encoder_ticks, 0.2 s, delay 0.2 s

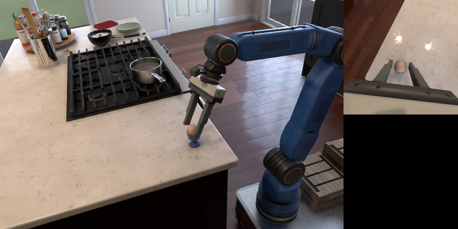R joints -3 -20 104 5 70 -13, 715 -27 1001, 43 11 -90, 25 -97 1, 58. Camera 954 718 1603, -18 -80 -57, -95 29 -10
2019,1820,3233,2109,2844,1902,58

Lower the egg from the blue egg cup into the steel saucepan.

2018,1820,3233,2109,2845,1903,55
